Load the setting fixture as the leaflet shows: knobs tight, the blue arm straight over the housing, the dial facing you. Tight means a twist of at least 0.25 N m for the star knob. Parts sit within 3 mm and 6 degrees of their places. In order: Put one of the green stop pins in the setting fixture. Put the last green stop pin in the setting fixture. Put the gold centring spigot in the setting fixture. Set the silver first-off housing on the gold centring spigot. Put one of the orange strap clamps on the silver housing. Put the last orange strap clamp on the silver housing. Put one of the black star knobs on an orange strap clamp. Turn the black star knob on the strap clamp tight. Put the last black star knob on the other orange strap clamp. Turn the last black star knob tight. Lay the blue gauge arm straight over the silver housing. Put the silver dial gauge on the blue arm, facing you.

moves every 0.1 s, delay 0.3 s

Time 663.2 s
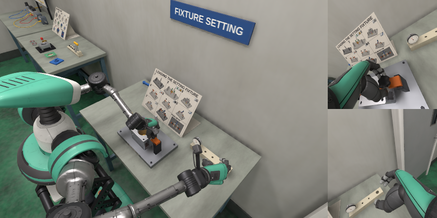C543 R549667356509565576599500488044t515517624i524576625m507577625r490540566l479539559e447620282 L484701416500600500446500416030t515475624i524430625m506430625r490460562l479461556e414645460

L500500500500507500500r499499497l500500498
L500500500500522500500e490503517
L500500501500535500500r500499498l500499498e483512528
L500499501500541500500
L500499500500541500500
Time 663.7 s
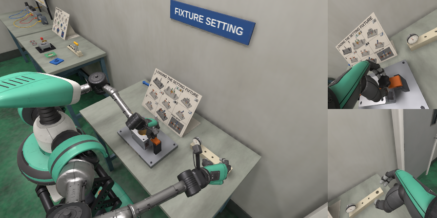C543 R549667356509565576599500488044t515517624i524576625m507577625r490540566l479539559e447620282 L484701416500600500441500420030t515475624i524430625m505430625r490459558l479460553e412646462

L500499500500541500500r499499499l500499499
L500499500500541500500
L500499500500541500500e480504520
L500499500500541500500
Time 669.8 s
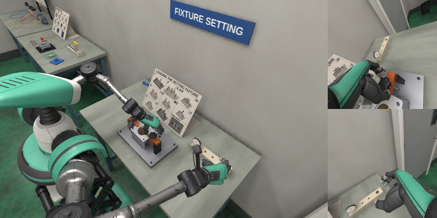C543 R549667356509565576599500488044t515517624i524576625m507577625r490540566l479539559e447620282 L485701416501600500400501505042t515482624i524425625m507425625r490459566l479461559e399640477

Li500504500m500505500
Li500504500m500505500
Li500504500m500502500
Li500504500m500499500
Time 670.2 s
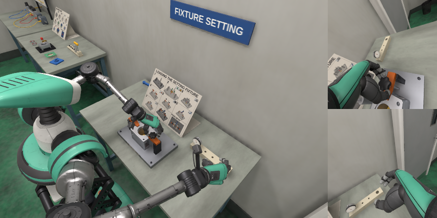C543 R549667356509565576599500488044t515517624i524576625m507577625r490540566l479539559e447620282 L485701416500600500400500505036t515483624i524431625m507432625r490459566l479461559e399640477

Li500504500
Lt500495500i500501500m500503499
Lt501484498i499506498m499509497r500500498l500500498
Lt501479496i499509497m499511496r500500497
Lt502477495i498511497m499512496r500500497l501500497
Lt502478495r500500497
Lt502477495i498512497m500513496r500500497l501499498
Lt502474493i499514496m500514495r500500497l500500498
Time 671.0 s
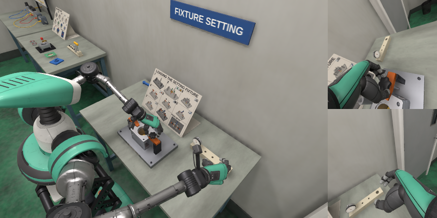C543 R549667356509565576599500488044t515517624i524576625m507577625r490540566l479539559e447620282 L485701416500600500400500505031t515480624i524435625m506434625r490460564l479461558e399640477

Lt503470491i498515495m500516493r500500497l500500498
L499500500500501500500t502476494i498512496m500513495l500500498
L499500500500513501500t502477494r500499497l500499498
L499500500500529501500t502475494m499513495l500499498
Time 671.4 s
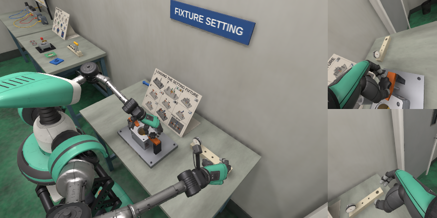C543 R549667356509565576599500488044t515517624i524576625m507577625r490540566l479539559e447620282 L485701416500600500400500505030t515480624i524435625m506434626r490460560l479460555e399640477

L499500500500540501500t501472492i498514495m499515494
L499500499500544500500t497469490i498517494r500499499l500499499
L499500499500545500500t492469490i498519494m500514494l500499499
L498500498499544500500t487470490r499498499
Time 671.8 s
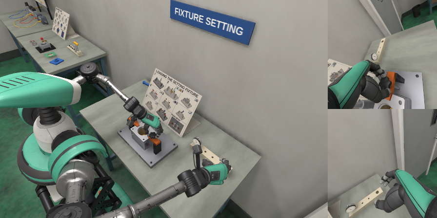C543 R549667356509565576599500488044t515517624i524576625m507577625r490540566l479539559e447620282 L485701417499600501402499522030t519480624i523434625m506435625r490459557l478460552e398642479

L497500498499536500500t482470490i499520493
L499499500500494500500
Lt478471490
Lt478469489i497519494m501510495
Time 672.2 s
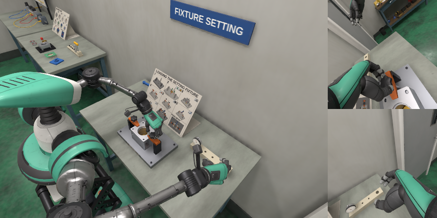C543 R549667356509565576599500488044t515517624i524576625m507577625r490540566l479539559e447620282 L485701417500600501431499572026t530477624i523433626m505439625r490458556l478458551e398651479

hold
Lt481470489i497518494m500514494
Lt488476493i499514496m500511496
Lt494492499i500505499m500504499
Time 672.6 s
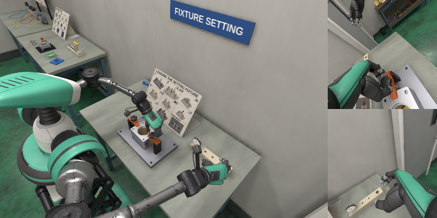C543 R548667356509565576599499488044t515517624i524576625m507577625r490540566l479539559e447620282 L485701417500600501426499567027t525478624i525434626m505437625r489457556l478458551e398651480

Lt500501500i500499500m501499500
Li499499500m501498500
Lt499501500i499498500m500498500
Lt499502500i500498500m500498500
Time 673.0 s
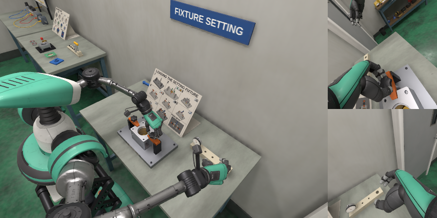C543 R549667356509565576599500488044t515517624i524576625m507577625r490540566l479539559e447620282 L485701417500600501426499567029t526479624i525433626m505437625r489457556l478458551e398651480

Lt497504500i500494500m500493500r500501501l500501501
Lt493509499i500490499m501486499r500501502l500500503
Lt492505500i500492499m501489500r500502506l500501503
Lt494501500r500501504l501502505
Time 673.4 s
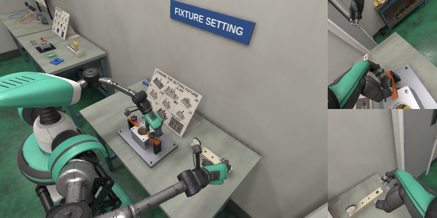C543 R549667356509565576599500488044t515517624i524576625m507577625r490540566l479539559e447620282 L485701417500600501427499568034t526481624i524430626m505434626r490457556l478458551e398651480

Lt496498500i500499500r501503504l501502504
Lr501502503l500500503
Lr500501503l501500502
Lt499500500
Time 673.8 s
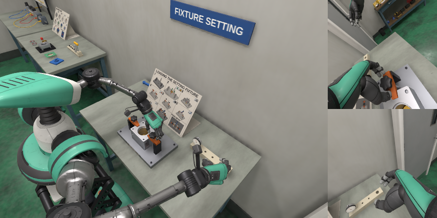C543 R549667356509565576599500488044t515517624i524576625m507577625r490540566l479539559e447620282 L485701417500600501427499568050t517486624i524421625m506421625r490460562l478461557e398651480

Ll501500501
Lr500499501l500500501
L500495500t500498500i499501500m500501500r500499502
L500485500t500493500i499503500m500504499r500499500l500500499
L498474502500499500500t500498500i500501500m500501500r500500501l500500501
L494465508499497500500i500501500l500500501
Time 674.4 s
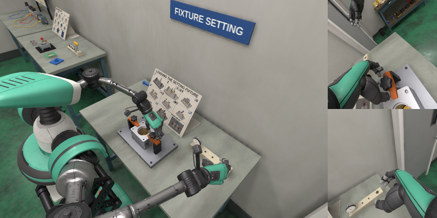C543 R549667356509565576599500488044t515517624i524576625m507577625r490540566l479539559e447620282 L485701417500600501427499568049t515486624i524421625m506421625r490461565l479461559e398651480

L487464518498494501500r500500501e483483512
L478469531497489503500e473483518
L472479541496485504500t500501500e463489523
L469487546495483504500e457495524
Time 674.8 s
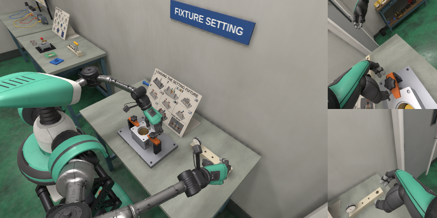C543 R549667356509565576599500488044t515517624i524576625m507577625r490540566l479539559e447620282 L484692418500600501426499567044t515482624i524422625m506423625r490460566l478461560e397647480

L470494546494482504500e455500522
L473496546493482503500e456500518
L477498545493482503500
L481499545494482503500
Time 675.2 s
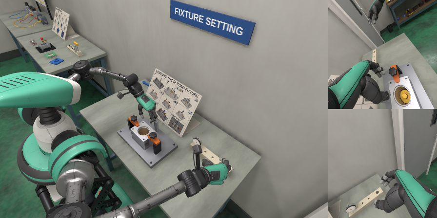C543 R549667356509565576599500488044t515517624i524576625m507577625r490540566l479539559e447620282 L475683432496600495415499552046t515483624i523423625m506423625r490460566l478461560e383643489

L486499545494482502500
L489499545493482502500
L492499545493482502500
L494499544493482501500
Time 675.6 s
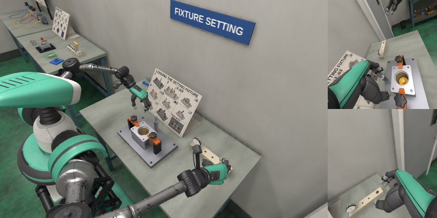C543 R549667356509565576599500488044t515517624i524576625m507577625r490540566l479539559e447620282 L465681450495599485404500529046t515484624i523423625m506423625r490460566l478461560e366644495

L496499543494482500500e482499501
L497498542494481499500e482500501
L498498542494481499500e486501501
L498501542493482499500e490505501
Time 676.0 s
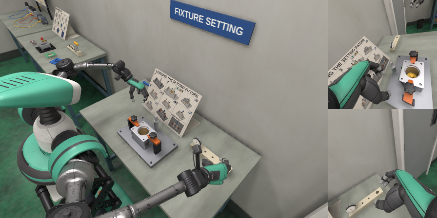C543 R549667356509565576599500488044t515517624i524576625m507577625r490540566l479539559e447620282 L462681470499596473400499501046t515484624i523423625m506423625r490460566l478461560e354646497

L500498542493482498500e491502500
L501498541494482498500
L501500541494481498500
L502500540494482497500
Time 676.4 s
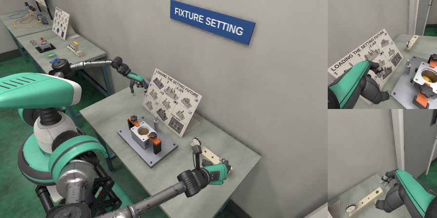C543 R549667356509565576599500488044t515517624i524576625m507577625r490540566l479539559e447620282 L462681486508593465403499476046t515484624i523423625m506423625r490460566l478461560e349647498

L503499541495482496500
L504499541495482496500
L504499541495481496500
L505499541495481495500
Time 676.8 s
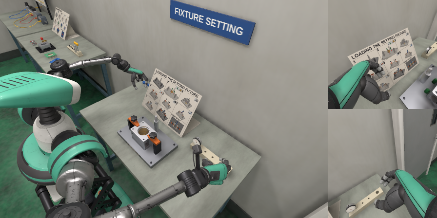C543 R549667356509565576599500488044t515517624i524576625m507577625r490540566l479539559e447620282 L463680503521590461412499452046t515484624i523423625m506423625r490460566l478461560e348648498

L505499542495481495500e505498500
L506499543496482495500
L507499544496482495500
L508500544497481494500
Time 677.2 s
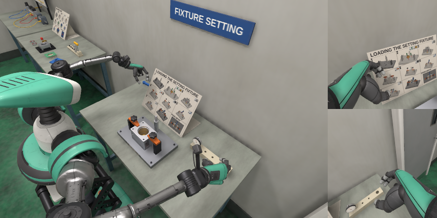C543 R549667356509565576599500488044t515517624i524576625m507577625r490540566l479539559e447620282 L465680517534586461425499434046t515484624i523423625m506423625r490460566l478461560e348649498

L509500546497481494500
L510501548497481494500
L511504550498482493500
L511509551499482493500e531504496
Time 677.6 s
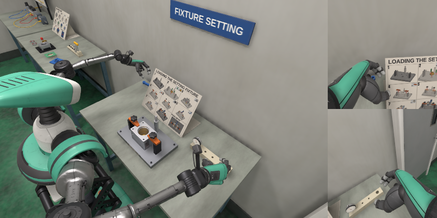C543 R549667356509565576599500488044t515517624i524576625m507577625r490540566l479539559e447620282 L469680537551580468447500415046t515484624i523423625m506423625r490460566l478461560e354649498

L511516547499483494500
L510523540499485495500
L507529529500490497500
L504529517
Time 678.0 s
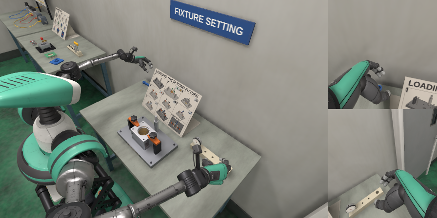C543 R549667356509565576599500488044t515517624i524576625m507577625r490540566l479539559e447620282 L474682558564574479469500405046t515484624i523423625m506423625r490460566l478461560e367651496

L501522508
L500511503500499500500
L500503501
hold
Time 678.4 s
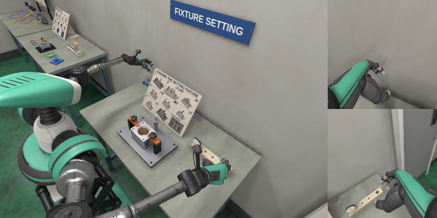C543 R549667356509565576599500488044t515517624i524576625m507577625r490540566l479539559e447620282 L477691568569571486480500402046t515484624i523423625m506423625r490460566l478461560e375656493

hold
R500500500 L500500500
R500505501e501509498 L501506500e499510501
R500513501e501522497 L501515500e498524503
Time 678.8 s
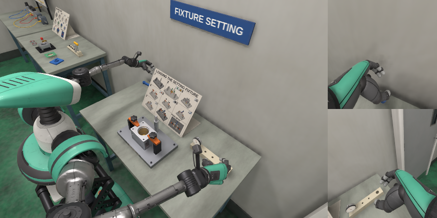C543 R549667356509565576599500488044t515517624i524576625m507577625r490540566l479539559e447620282 L477694568569571486481500402046t515484624i523423625m506423625r490460566l478461560e377657492

R501523501e501534496 L500526500e496538505
R501528501500500501500e501537497 L500530501e496543505
R500528501e501534498 L500528501500500500500e496540505
R500523501e500530500 L500523500e497536505
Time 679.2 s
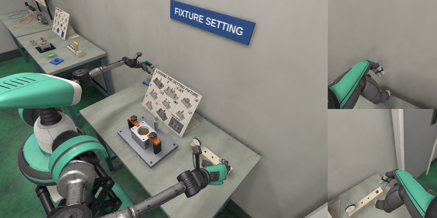C543 R549671356509565576599499488044t515517624i524576625m507577625r490540566l479539559e448627281 L477698568569571486480500402046t515484624i523423625m506423625r490460566l478461560e376665493

R500519500e499528500 L500519500e497533505
R500518499e498528501 L500518500e497533505
R499519499e497529501 L500519500e497535505
R499519500e497531501 L500518500e498538505
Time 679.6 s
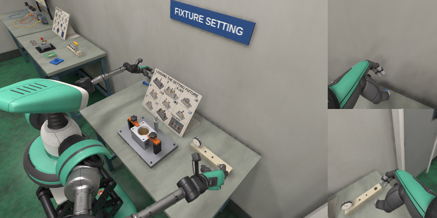C543 R549681356509565576599500488044t515517624i524576625m507577625r490540566l479539559e448640280 L477709568569571486480500402046t515484624i523423625m506423625r490460566l478461560e375681495

R499516500e496533501 L500514500e499539504
R499508499e496529500 L499506499e501534503
R499501498500500499500 L499499499e502520500
Le502507498
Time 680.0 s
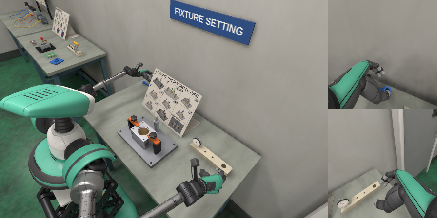C543 R549688356509565576599500488044t515517624i524576625m507577625r490540566l479539559e447648281 L477716568569571486481500402046t515484624i523423625m506423625r490460566l478461560e374691497

hold
L499502499500500500500
R500502501
L501503500
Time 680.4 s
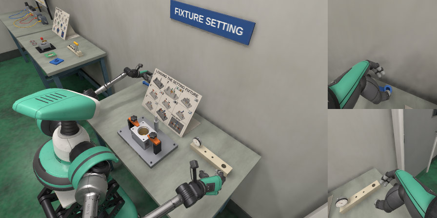C543 R549690356510565575599499488044t515517624i524576625m507577625r490540566l479539559e446656281 L477717568569571486480500402046t515484624i523423625m506423625r490460566l478461560e375701497

L504509500
L507518498
L510526498
L511529497
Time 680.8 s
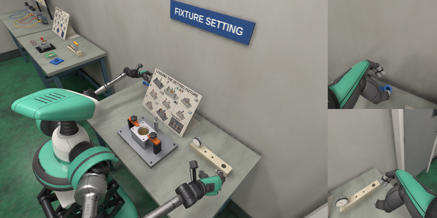C543 R549690356509565575599499488044t515517624i524576625m507577625r490540566l479539559e446656281 L477717568569571486481500402046t515484624i523423625m506423625r490460566l478461560e374701497

L510525498500500499500
L508520498
L505514499
L504509499
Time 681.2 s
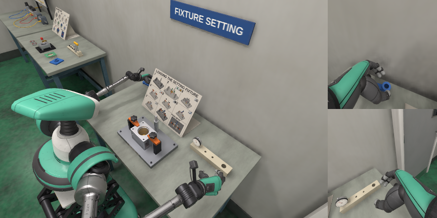C543 R549690356510565575599499488044t515517624i524576625m507577625r490540566l479539559e446656281 L481726568569571486480500402046t515484624i523423625m506423625r490460566l478461560e378703495

L502505500
hold
L500501500
Lt500498500i500502500m500502500
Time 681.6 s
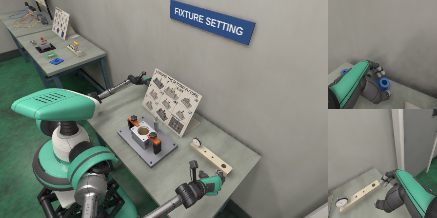C543 R549690356510565575599499488044t515517624i524576625m507577625r490540566l479539559e446656281 L483733567570570486480500402046t515484624i523423625m506423625r490460566l478461560e381705494

Lt500495500i500505500m500505500
Lm500505500
Lt500496500i500505500m500505500
Lt500497500i500505500m500505500
Lt500497500i500505500m500505500
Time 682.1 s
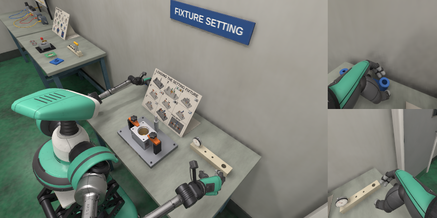C543 R549690356509565575599499488044t515517624i524576625m507577625r490540566l479539559e446656281 L483733567570570486480500402039t515481624i523426625m506426625r490460566l478461560e381705494

Lt500497500i500505500m500505500
Lt500496500i500505500m500505500
Lt500501500i500505500m500501500
Lt500496500i500502500m500503499
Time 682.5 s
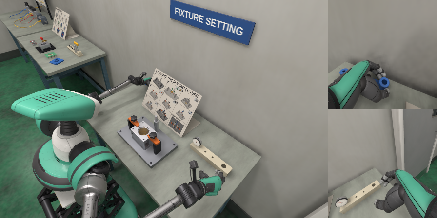C543 R549690356509565575599499488044t515517624i524576625m507577625r490540566l479539559e446656281 L483733567570570486480500402031t515478624i523432625m506432625r490460566l478461560e381705494

Lt501483496i499507498m500508497r500500498l501500498
Lt503470491i498512496m500513495r500500497
Lt503467488i498514495m499515493r500500497l501500497
Lt503467488i498516494m499517493r500500497
Lr500500497l501500497
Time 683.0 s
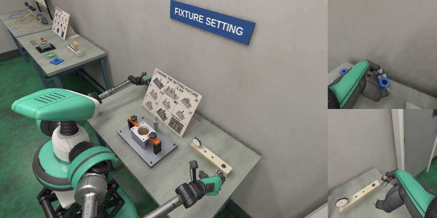C543 R549690356509565575599499488044t515517624i524576625m507577625r490540566l479539559e446656281 L483733567570570486480500402025t515475624i523436625m507434625r490460565l479461558e381705494

Lr500500497
Lr500500497l500500498
Lr500500497l500500498
L500496500
L500487500r500499498l500499498
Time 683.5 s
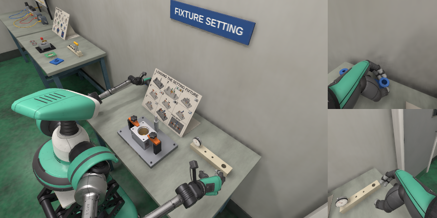C543 R549690356509565575599499488044t515517624i524576625m507577625r490540566l479539559e446656281 L483733567570571486480500402024t515475624i524436625m506435625r490460561l479461555e381705494

L500478500
L500473500
L497469497500501500500r499499499l500499499
L491461492500502500500
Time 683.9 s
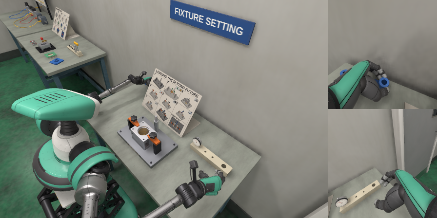C543 R549690356509565575599499488044t515517624i524576625m507577625r490540566l479539559e446656281 L484730567570571486480500402024t515475624i524436625m506435625r491460558l479460552e381704494

L484457487500504500500e476493509
L478456481500505500500r500498499l500499499
L474457477500507500500
L472458475500508500500
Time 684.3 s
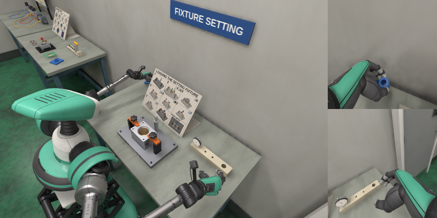C543 R549690356509565575599499488044t515517624i524576625m507577625r490540566l479539559e446656281 L482717565569571485479500402023t515475624i524437625m506436625r490459557l478459551e378701496

L472458475500509500500
L473459475500509500500
L472460475499510500500
L472459474500510501500
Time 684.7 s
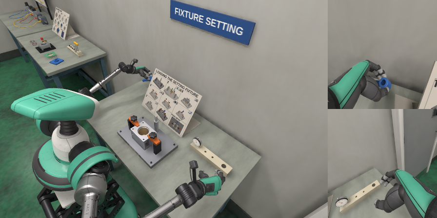C543 R549690356509565575599499488044t515517624i524576625m507577625r490540566l479539559e446656281 L471700556568570479471500404023t515475624i524437625m506436625r490457556l478458551e366700499

L472459475500510501500
L472458475500510500500
L472459475499510500500e484485503
L472458474500510500500
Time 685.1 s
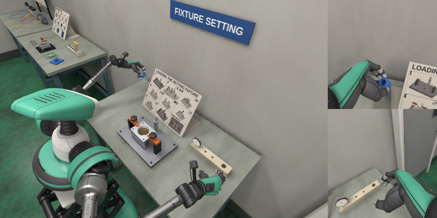C543 R549690356509565575599499488044t515517624i524576625m507577625r490540566l479539559e446656281 L460684546565571471459500409023t515475624i524437625m506436625r490457556l478458551e357697501

L472459475500510500500t504467488
L472458475500510500500
L472459475500509500500
L472459474500508500500
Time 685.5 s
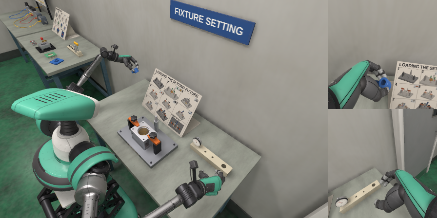C543 R549690356509565575599499488044t515517624i524576625m507577625r490540566l479539559e446656281 L449668536561571463448500415023t515475624i524437625m506436625r490457556l478458551e350691502

L472461474499507500500
L473465475499507500500
L476476478500505500500
L482491483500504500500
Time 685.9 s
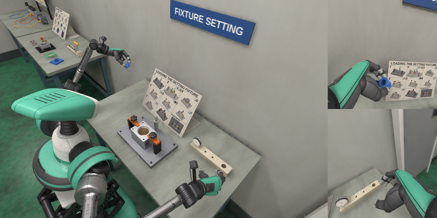C543 R549690356509565575599499488044t515517624i524576625m507577625r490540566l479539559e446656281 L438653526556571457439500421023t516474624i524436625m506436625r490457556l478458551e348686503

L488502489
L494504495
hold
hold
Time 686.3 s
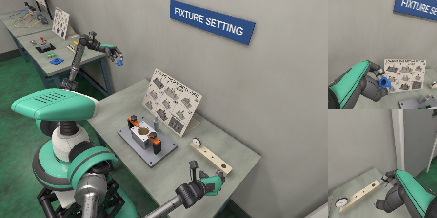C543 R549690356509565575599499488044t515517624i524576625m507577625r490540566l479539559e446656281 L429645518553570453434500425023t516474624i524436625m506436625r490457556l478458551e345683502

hold
B500499500
B499495502
B497489505
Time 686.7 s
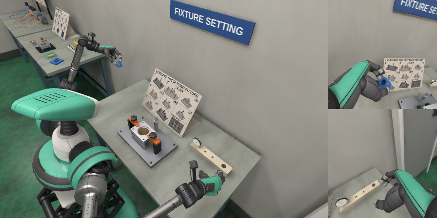C543 R549690356509565575599499488044t515517624i524576625m507577625r490540566l479539559e446656281 L428646517553570453434500425023t516474624i524436625m506436625r490457556l478458551e343684502

B495482507
B493475509
B492468512
B491463515
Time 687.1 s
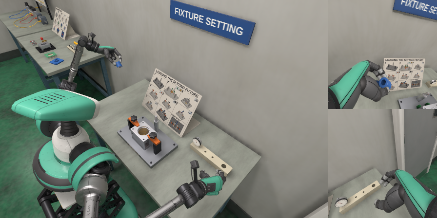C543 R550690356509565575599499489044t515517624i524576625m507577625r490540566l479539559e447656279 L428646516554570453434499424023t516474624i524436625m506436625r490457556l478458551e343683500

R501500499 L501499499 B490458516
B488454517
B487450519
B487447521
